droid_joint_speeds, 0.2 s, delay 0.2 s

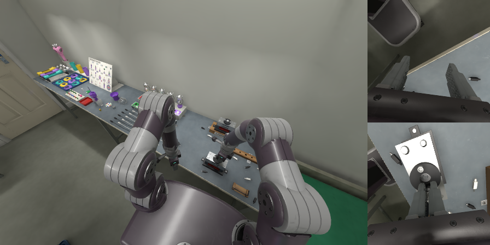R joints -21 31 35 92 1 23 126, 409 -56 127, -1 0 -100, 96 -28 -1, 9. L joints 6 4 58 117 6 2 -61, 272 210 129, 0 0 -100, 76 65 0, 70. Torso joints 794. Base. Camera 13 31 867, 60 26 -76, 39 -92 0

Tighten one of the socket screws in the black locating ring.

[0.00, 0.01, 0.00, -0.01, 0.02, 0.01, 0.09, 1.00, 0.00, 0.00, 0.00, 0.00, 0.00, 0.00, 0.00, 0.26, 0.000, 0.000, 0.000, 0.00]
